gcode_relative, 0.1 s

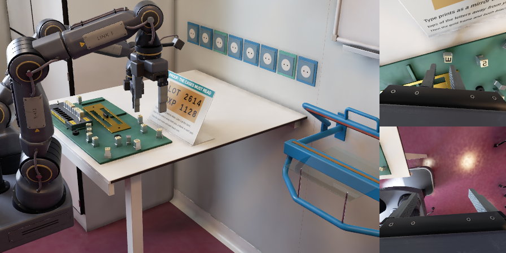R 295 -422 337, 0 0 -100, 0 -100 0, 110. L 568 117 78, 0 1 -100, -35 -94 -1, 28. Base. Camera -364 -1476 818, 55 73 -41, 80 -60 1

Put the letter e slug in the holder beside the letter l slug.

T2 G91 G1 X1.8 Y-2.0 Z-0.8 A-0.1 B-0.3 C0.3 S28.1
